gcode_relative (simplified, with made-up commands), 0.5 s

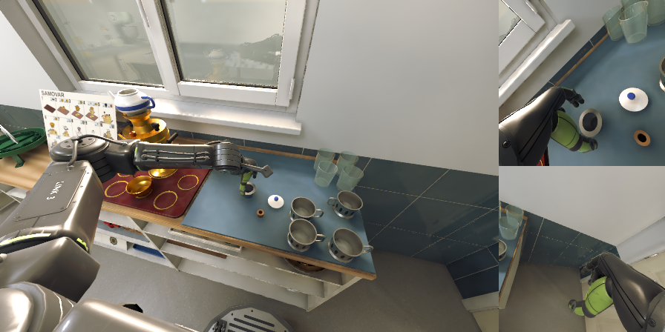R 341 -442 302, -1 -1 -100, 88 -48 0, 38, tips 15 10 124, 15 84 125, 6 43 74, -10 40 66, -22 39 60. L 499 126 77, -1 1 -100, -99 14 1, 76, tips 15 -2 125, 24 -92 125, 6 -92 125, -10 -40 66, -21 -39 60. Base. Head 14 43. Camera 102 19 544, 71 18 -68, 25 -97 0

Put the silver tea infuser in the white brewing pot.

T1 G91 G1 X-0.3 Y0.3 Z0.2 A0.0 B0.0 C0.0 S38.1
T2 G91 G1 X0.3 Y-0.6 Z-15.2 A-0.4 B-0.1 C-0.5 S61.8
T2 M100 (thumb) 0.1 -9.0 0.0
T2 M100 (index) -0.1 5.6 0.1
T2 M100 (middle) 0.0 4.8 1.0
